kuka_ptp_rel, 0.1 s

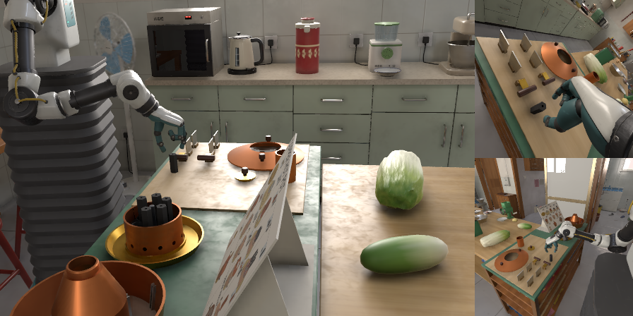R joints -4 30 111 38 -67 -11, 426 -318 97, 1 0 -100, 93 36 1, 26, tips 15 18 124, 15 75 125, 7 43 74, -10 41 66, -22 39 60. Torso joints 444. Base. Camera 638 -1665 567, -1 93 -36, 100 0 -4

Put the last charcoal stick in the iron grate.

PTP_REL {A1 0.18, A2 -0.15, A3 -0.33, A4 -0.02, A5 0.05, A6 -0.23}
GRIP(26.4)
